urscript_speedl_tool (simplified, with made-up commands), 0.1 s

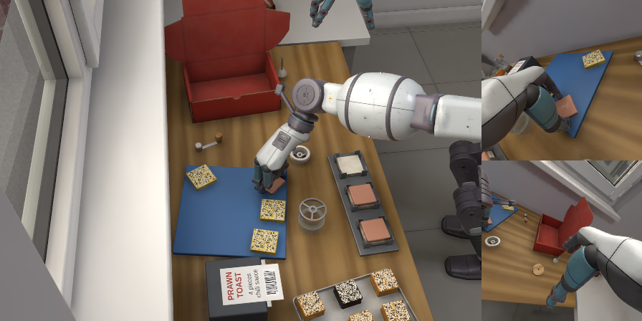R 262 932 1244, 0 100 0, -99 0 14, 119, tips 21 -14 152, 30 130 154, 6 130 155. L 65 1150 886, -2 100 -1, 65 2 76, 34, tips 22 -20 153, 21 -94 155, 9 -54 90. Base. Camera 1182, -1 77 64, 100 1 0

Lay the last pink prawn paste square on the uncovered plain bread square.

right: speedl(in_tool([0.000, 0.000, 0.000, 0.00, 0.00, 0.00]), a=5)
right: rq_move(0)
right: set_thumb([0.000, 0.000, 0.000])
right: set_index([0.000, 0.000, 0.000])
right: set_middle([0.000, 0.000, 0.000])
left: speedl(in_tool([0.000, -0.001, -0.047, 0.00, 0.00, 0.00]), a=5)
left: rq_move(217)
left: set_thumb([0.000, 0.000, 0.000])
left: set_index([0.004, 0.017, -0.009])
left: set_middle([0.000, 0.000, 0.000])
set_base([0.000, 0.000, 0.00])
